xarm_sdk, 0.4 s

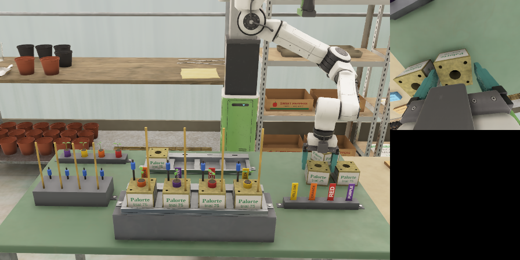R 701 234 59, 0 0 -100, -14 -99 0, 90. Base. Camera 1905 -155 738, -91 -4 -41, -5 100 0
arm.set_servo_cartesian([700.9, 234.1, 58.6, 179.9, 0.3, -8.1])
arm.set_gripper_position(810)
base.move(0.0, 0.0, 0.0)

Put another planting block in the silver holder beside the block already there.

arm.set_servo_cartesian([700.2, 234.6, 52.8, 180.0, 0.3, -8.1])
arm.set_gripper_position(638)
base.move(0.1, 0.0, 0.0)
